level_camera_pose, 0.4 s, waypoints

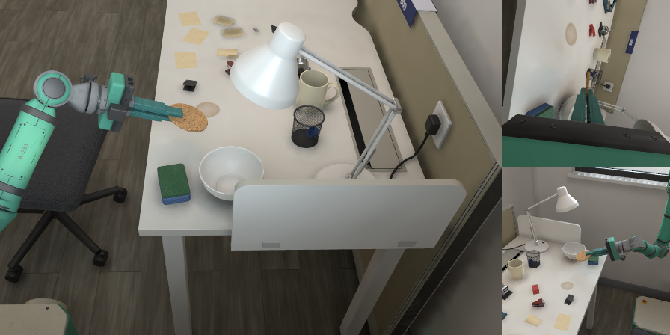R -130 771 847, 90 38 19, 36 -92 12, 5. Camera 895, 4 74 67, 100 -6 0
R467693462590538519536408512005

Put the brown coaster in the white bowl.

R493688430565571527565429527000
